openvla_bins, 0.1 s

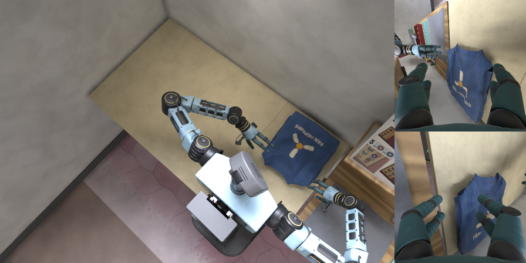R 584 285 1550, -38 -12 92, -64 -68 -35, 62, tips 18 -39 131, 19 39 131, -19 39 131, -19 -39 131. L 320 73 1570, 65 67 35, -39 -10 91, 112, tips 19 66 131, 19 -66 131, -19 -66 131, -19 66 131. Base. Camera 1700, -9 -33 -94

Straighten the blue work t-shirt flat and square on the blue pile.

126 126 126 126 130 126 161 128 127 128 128 129 128 128 129 128 128 127 128 128 128 128 128 128 128 255 128 128 128 128 128 128 128 128 128 128 128 128 128 128 128
